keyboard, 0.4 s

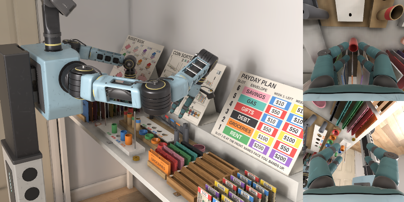R 109 537 1415, -41 90 14, -32 0 -95, 60, tips 19 -38 131, 19 38 131, -19 38 131, -19 -38 131. L -110 706 1952, 0 100 0, -85 0 -53, 20, tips 19 18 131, 19 -18 131, -19 -17 131, -19 18 131. Base. Camera 788, 0 34 94, 100 0 0

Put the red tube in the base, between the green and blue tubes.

R> w1 L> f9
